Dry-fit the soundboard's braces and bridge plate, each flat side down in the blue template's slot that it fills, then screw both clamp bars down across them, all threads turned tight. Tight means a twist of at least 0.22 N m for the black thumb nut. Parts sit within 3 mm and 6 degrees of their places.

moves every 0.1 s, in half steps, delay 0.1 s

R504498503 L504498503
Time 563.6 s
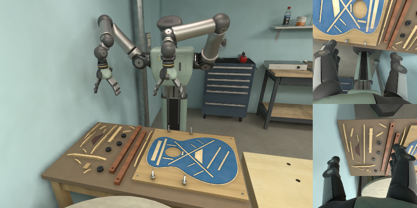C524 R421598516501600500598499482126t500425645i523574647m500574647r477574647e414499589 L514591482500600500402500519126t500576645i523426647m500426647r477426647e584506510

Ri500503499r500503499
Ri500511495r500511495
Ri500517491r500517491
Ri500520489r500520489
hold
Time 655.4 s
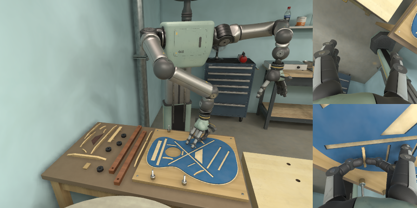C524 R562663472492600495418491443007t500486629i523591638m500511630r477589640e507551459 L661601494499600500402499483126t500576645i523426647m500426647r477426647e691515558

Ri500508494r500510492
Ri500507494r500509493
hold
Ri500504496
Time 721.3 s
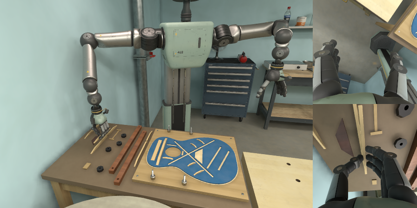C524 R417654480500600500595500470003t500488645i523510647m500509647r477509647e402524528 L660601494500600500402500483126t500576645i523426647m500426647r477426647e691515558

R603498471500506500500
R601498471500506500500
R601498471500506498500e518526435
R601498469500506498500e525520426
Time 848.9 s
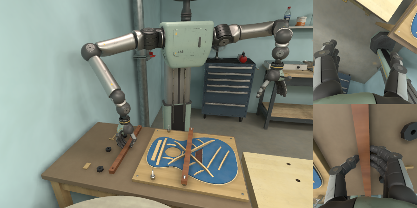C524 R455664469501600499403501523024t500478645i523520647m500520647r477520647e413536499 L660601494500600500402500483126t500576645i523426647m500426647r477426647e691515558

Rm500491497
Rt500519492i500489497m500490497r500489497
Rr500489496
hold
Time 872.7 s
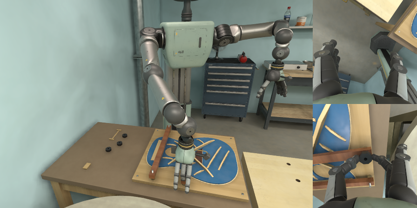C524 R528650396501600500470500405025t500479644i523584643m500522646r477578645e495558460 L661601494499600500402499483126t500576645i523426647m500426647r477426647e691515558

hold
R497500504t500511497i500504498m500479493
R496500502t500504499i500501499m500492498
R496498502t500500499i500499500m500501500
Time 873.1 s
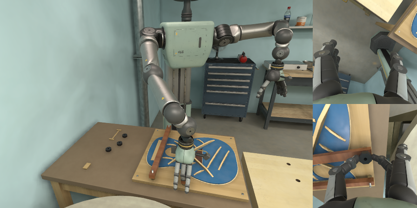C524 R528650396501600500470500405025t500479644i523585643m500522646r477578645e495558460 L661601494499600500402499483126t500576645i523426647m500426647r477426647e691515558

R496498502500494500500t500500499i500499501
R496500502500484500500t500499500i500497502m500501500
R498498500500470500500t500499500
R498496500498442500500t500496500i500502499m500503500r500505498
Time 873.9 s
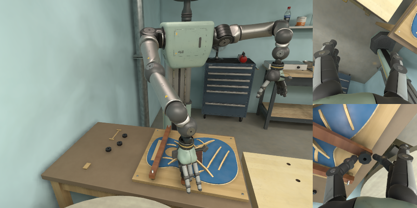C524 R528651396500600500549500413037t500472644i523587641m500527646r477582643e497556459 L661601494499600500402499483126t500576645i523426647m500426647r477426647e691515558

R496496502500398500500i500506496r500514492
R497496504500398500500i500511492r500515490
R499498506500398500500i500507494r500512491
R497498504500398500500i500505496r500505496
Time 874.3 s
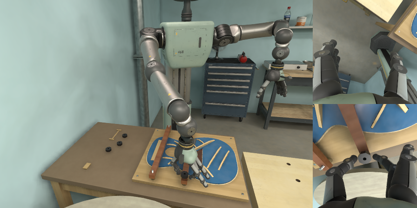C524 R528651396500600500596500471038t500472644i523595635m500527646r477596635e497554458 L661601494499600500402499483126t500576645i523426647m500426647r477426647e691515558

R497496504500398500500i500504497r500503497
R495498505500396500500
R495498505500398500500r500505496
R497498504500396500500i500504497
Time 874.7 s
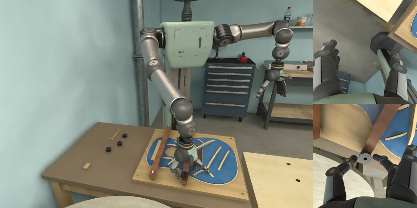C524 R528651396500600500593500538038t500472644i523597634m500527646r477598633e498553458 L661601494499600500402499483126t500576645i523426647m500426647r477426647e691515558

R497498504500398500500i500504496
R497498506502396500500i500504496e516484498
R497498504500396500500
R498496502500398500500
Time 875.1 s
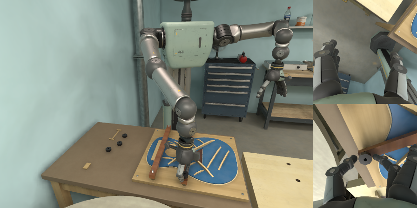C524 R528651396500600500540500592038t500472644i523601630m500527646r477602629e498551457 L661601494499600500402499483126t500576645i523426647m500426647r477426647e691515558

R497498504500398500500
R499496504500396500500
R495498505500400500500
R497496504500400500500
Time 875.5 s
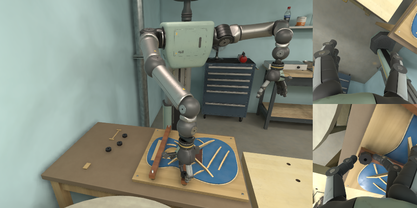C524 R528651396499600500457500590038t500472644i523602629m500527646r477602629e497547456 L661601494499600500402499483126t500576645i523426647m500426647r477426647e691515558

R497498504500398500500
R498496502500396500500
R498498502500398500500
R498496502500398500500
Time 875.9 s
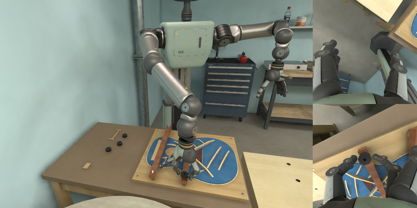C524 R528651396499600500410499543038t500472644i523602629m500527646r477602629e496544455 L661601494499600500402499483126t500576645i523426647m500426647r477426647e691515558

R498498502502398500500
R498496502500398500500
R498496502500406498500
R496496502500440498500
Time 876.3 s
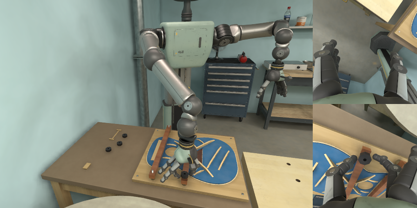C524 R528651396500600500405499470038t500472644i523602629m500527646r477602629e497540454 L661601494499600500402499483126t500576645i523426647m500426647r477426647e691515558

R498498502500478500500
hold
R499500504500500500500
R497498504
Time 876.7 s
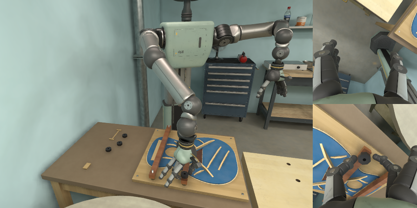C524 R528651396500600500412500453038t500472644i523602629m500527646r477602629e497538454 L661601494499600500402499483126t500576645i523426647m500426647r477426647e691515558

hold
R496498502t500501500m500499500
R497500506t500504500m500495500
R497500508500502498500
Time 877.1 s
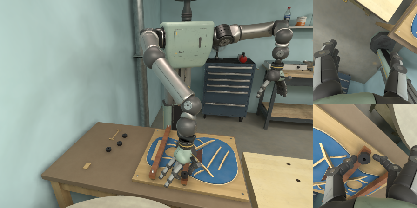C524 R528651396500600500412500453037t500472644i523602629m500527646r477602629e497538454 L661601494499600500402499483126t500576645i523426647m500426647r477426647e691515558

R499500506500506498500m500495500
R499500504500508500500t500501500m500497499
R497500504500514500500t500508498i500497503m500487496r500498502
R497498504500526500500t500516495i500495504m500476490r500495505
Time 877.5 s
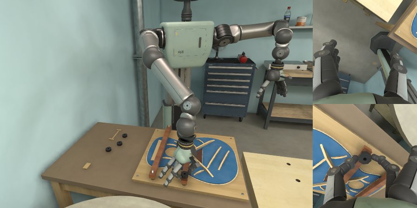C524 R528651397500600500410500457030t500475644i523602629m500523646r477602629e496538454 L661601494499600500402499483126t500576645i523426647m500426647r477426647e691515558

R497498504500560500500t500520493i500494505m500470487r500494505
R497498504500592500500t500517494i500494505m500473489r500493505
R497498506500606500500i500494505m500475490r500494505
R497498506500608500500t500514495i500493505m500479492r500493505
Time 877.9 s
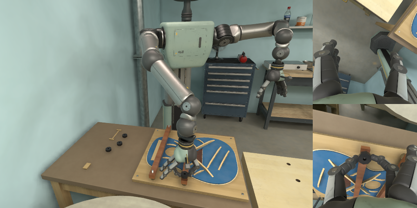C524 R528651397500600500400500507025t500477644i523596634m500520646r477595635e495540454 L661601494499600500402499483126t500576645i523426647m500426647r477426647e691515558

R497500506500608500500t500512496i500493505m500481493r500493504
R497500506500608500500t500511497i500493504m500483494r500494504
R495500507500610500500t500510497i500493504m500485495r500493504
R495500507500606500500t500509497i500493504r500493504
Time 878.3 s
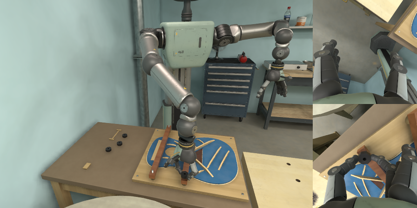C524 R528651397500600500436500577026t500477644i523588640m500520646r477588640e495545455 L661601494499600500402499483126t500576645i523426647m500426647r477426647e691515558

R497500504500610500500i500493504m500487496r500494503
R497500506500610500500t500509497i500493503r500495502
R495500507500610500500r500496502
R495500505500608500500i500496501r500496502
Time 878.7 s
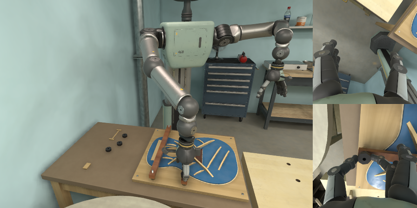C524 R528651397500600500512500599026t500476644i523580644m500520646r477581644e496549456 L661601494499600500402499483126t500576645i523426647m500426647r477426647e691515558

R495500507500610500500t500510497
R495500507500610500500
R495498507500610500500
R495498507500608500500
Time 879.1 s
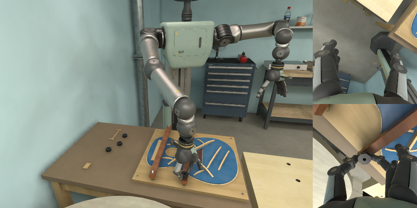C524 R528651397500600500581500559026t500476644i523577645m500520646r477578645e496552457 L661601494499600500402499483126t500576645i523426647m500426647r477426647e691515558

R495500507500608500500
R495498507500608500500
R497498508500610500500
R497500508500610500500
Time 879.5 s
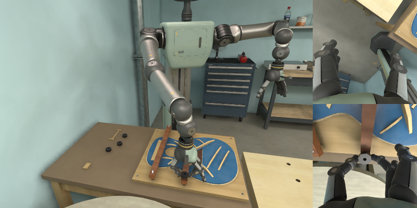C524 R528651396500600500598500481026t500477644i523577645m500521646r477578645e496554458 L661601494499600500402499483126t500576645i523426647m500426647r477426647e691515558

R497500506500608500500
R497498508500610500500t500507498m500487496
R497500508500608500500
R497500508500608500500
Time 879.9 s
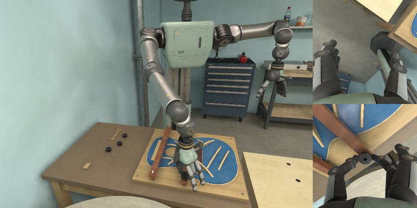C524 R528651396501600500545500411026t500478644i523577645m500522646r477578645e495556459 L661601494499600500402499483126t500576645i523426647m500426647r477426647e691515558

R499500508500610500500
R497502508502606500500
R497500508502608500500
R497502508500610502500
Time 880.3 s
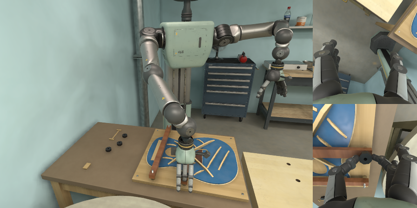C524 R528651396501600500465500406027t500478644i523577645m500522646r477578645e495559460 L661601494499600500402499483126t500576645i523426647m500426647r477426647e691515558

R497502508500606502500
R497502510500598500500
R497502510500562500500
R497502508500524500500
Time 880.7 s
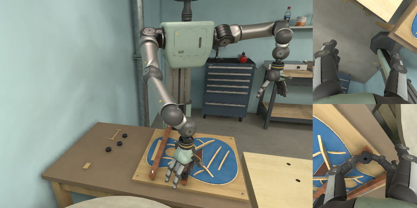C524 R528651396500600500416500445026t500478644i523577645m500522646r477578645e494561461 L661601494499600500402499483126t500576645i523426647m500426647r477426647e691515558

hold
hold
R497500506500496500500t500505499m500489497e513484494
R496498502500494500500t500502499m500496499e515482494
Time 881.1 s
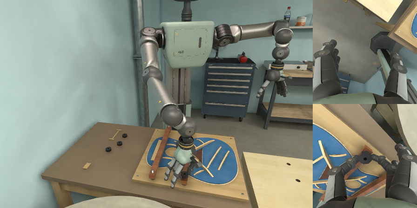C524 R528651396500600500414500449026t500478644i523577645m500522646r477578645e494560461 L661601494499600500402499483126t500576645i523426647m500426647r477426647e691515558

R498498502500486500500t500499500m500501500
R498500502500472500500
R498498502500440498500t500499500m500501500
R498496500500410498500m500501500
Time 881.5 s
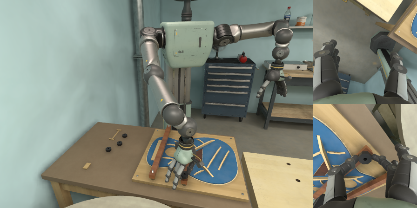C524 R528651396500600500423500436029t500476644i523577645m500524646r477578645e496559460 L661601494499600500402499483126t500576645i523426647m500426647r477426647e691515558

R496496501500398500500t500497500i500503499m500503500r500503499
R496496502500396500500t500497500m500503500
R496494502500396500500t500497500
R497494504500396498500i500504498m500501500r500504498
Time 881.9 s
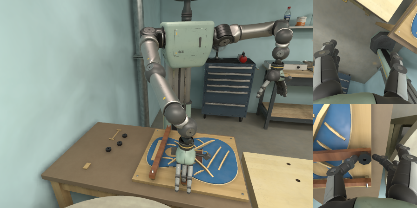C524 R528651396500600500487500401035t500473644i523579644m500526646r477581644e497557459 L661601494499600500402499483126t500576645i523426647m500426647r477426647e691515558

R497496504500396498500i500512493r500511493
R497496504498398500500i500514492r500512492
R499496504498396500500t500499500i500513492r500513492
R497498506500396500500i500510493r500512491
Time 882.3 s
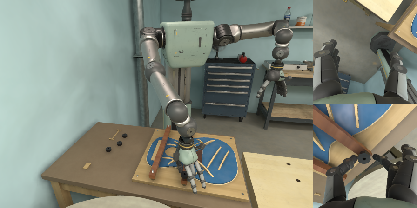C524 R528651396500600500569500427037t500472644i523592637m500527646r477592637e497555459 L661601494499600500402499483126t500576645i523426647m500426647r477426647e691515558

R497496504500398500500i500509494r500510493
R497498504500398500500i500507495
R497498504500398500500i500505496r500504497
R497496504500394500500
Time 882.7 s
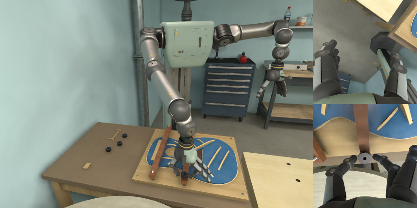C524 R528651396500600500599500486038t500471644i523601630m500527646r477601630e498554458 L661601494499600500402499483126t500576645i523426647m500426647r477426647e691515558

R495498505500394500500
R495498507500396500500i500502498
R497498506500398500500
R497498504500398500500
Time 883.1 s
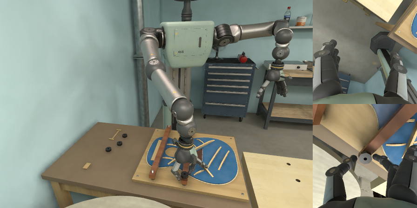C524 R528651396500600500580500560038t500471644i523600632m500527646r477602630e498552458 L661601494499600500402499483126t500576645i523426647m500426647r477426647e691515558

R499498504500396500500
R499496504500396502500
R497496504500398502500i500503497
R497498504500398500500e503484494
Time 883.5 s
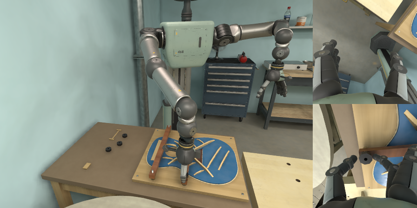C524 R528651396499600500506500600038t500471644i523600631m500527646r477602630e499550457 L661601494499600500402499483126t500576645i523426647m500426647r477426647e691515558

R495498505500396500500
R497496504500396500500
R498498502500398500500
R498498502500396500500
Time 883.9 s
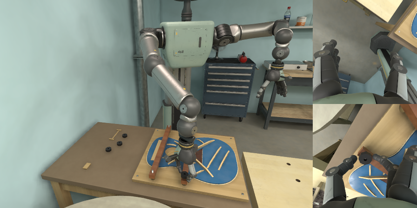C524 R528651396499600500441500581038t500471644i523600631m500527646r477602630e497547456 L661601494499600500402499483126t500576645i523426647m500426647r477426647e691515558

R498496502500396500500
R499496504500398500500
R498496502500396500500
R496498502500396500500
